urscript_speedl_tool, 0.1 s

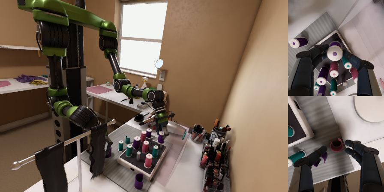R -156 514 522, 14 98 -15, -72 0 -69, 46, tips 0 -32 145, 12 31 147, -12 31 146. L 162 448 653, 18 98 8, 36 1 -93, 29, tips 0 22 145, 12 -25 146, -12 -24 146. Base. Camera 593, 4 32 95, 99 -12 0

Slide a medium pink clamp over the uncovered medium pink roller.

speedl(in_tool([-0.012, 0.000, 0.048, 0.00, 0.00, 0.00]), a=5) # right
rq_move(177) # right
set_thumb([0.000, 0.020, 0.000]) # right
set_index([0.000, -0.024, 0.000]) # right
set_middle([0.000, -0.020, 0.000]) # right
speedl(in_tool([-0.018, -0.001, 0.085, 0.00, 0.00, 0.00]), a=5) # left
rq_move(226) # left
set_thumb([0.000, 0.000, 0.000]) # left
set_index([0.000, 0.000, 0.000]) # left
set_middle([0.000, 0.000, 0.000]) # left
set_base([0.000, 0.000, 0.00])
